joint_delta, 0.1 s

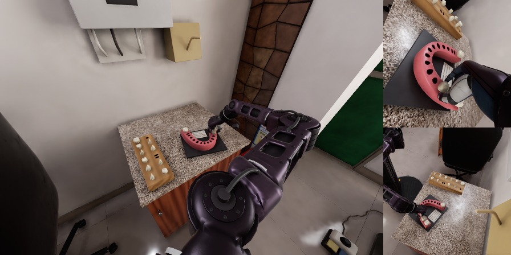R joints 90 125 -104 81 120 -52 -78, 164 -637 71, 0 -25 -97, 96 26 -7, 16, tips 12 19 104, 13 59 105, 6 37 62, -8 34 55, -18 32 49. Torso joints 570. Base. Head -69 39. Camera 80 -83 543, 29 -72 -63, -93 -37 0

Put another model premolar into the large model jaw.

R480506537509498481515504t501497500i500503500m500500501r500499501l500500501 B500500500
